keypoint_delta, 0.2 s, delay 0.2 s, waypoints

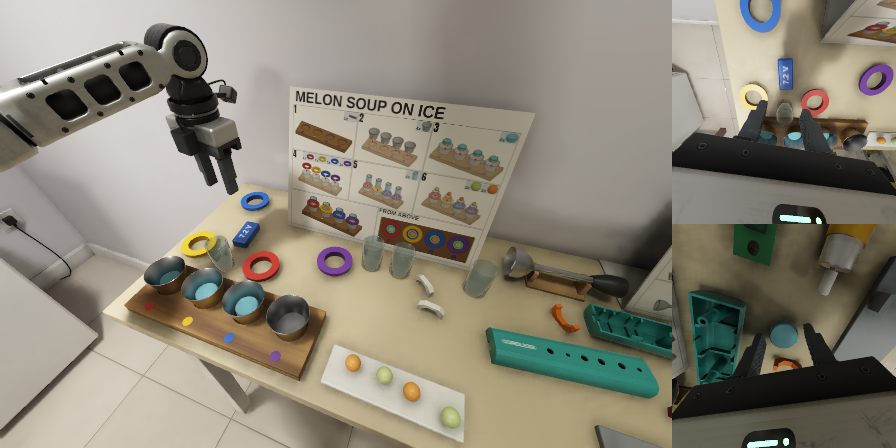R 576 419 87, 0 100 0, 16 0 -99, 53. L -216 278 425, 0 100 0, 86 0 -51, 46. Base. Head 10 42. Camera 441, 0 67 74, 100 0 0

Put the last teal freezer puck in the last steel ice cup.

R500500501503500477496499519 L500500500500500500500500500 B500500499
